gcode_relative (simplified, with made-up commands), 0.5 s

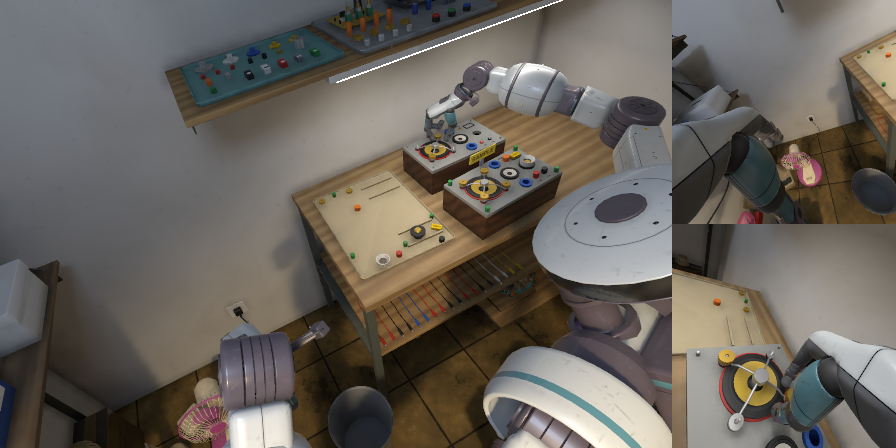R 838 -540 140, 0 -1 -100, 90 44 0, 16, tips 21 32 153, 23 83 155, 9 54 93. L 512 457 293, 0 0 -100, -100 0 0, 119, tips 21 14 152, 30 -130 154, 6 -130 154. Base. Camera 131 503 944, 59 -42 -69, -69 -71 -16

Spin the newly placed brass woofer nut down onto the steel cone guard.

T1 G91 G1 X25.2 Y-7.1 Z0.4 A0.0 B0.0 C0.0 S15.1
M100 (base) 0.2 0.1 0.0
